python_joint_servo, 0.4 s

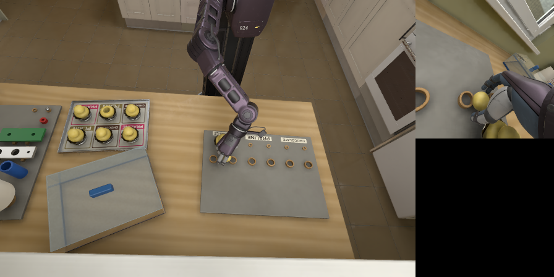R joints 94 23 -121 65 -113 67 -78, 648 -206 36, 0 0 -100, 66 -75 0, 50, tips 12 8 105, 20 70 106, 5 70 105, -8 34 55, -18 33 50. Torso joints 641. Base. Camera 946 -392 770, -46 15 -87, 19 98 7
arm.servo_j([1.641, 0.406, -2.120, 1.129, -1.977, 1.178, -1.362])
arm.gripper.move(0.050)
arm.move_thumb(0.012, 0.008, 0.105)
arm.move_index(0.020, 0.070, 0.106)
arm.move_middle(0.005, 0.070, 0.105)
arm.move_ring(-0.008, 0.034, 0.055)
arm.move_little(-0.018, 0.033, 0.050)
torso.move(0.641)
base.move(0.000, 0.000, 0.000)

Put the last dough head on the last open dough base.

arm.servo_j([1.637, 0.404, -2.120, 1.128, -1.979, 1.176, -1.359])
arm.gripper.move(0.030)
arm.move_thumb(0.012, 0.018, 0.104)
arm.move_index(0.020, 0.059, 0.105)
arm.move_middle(0.005, 0.058, 0.105)
arm.move_ring(-0.008, 0.033, 0.055)
arm.move_little(-0.017, 0.033, 0.050)
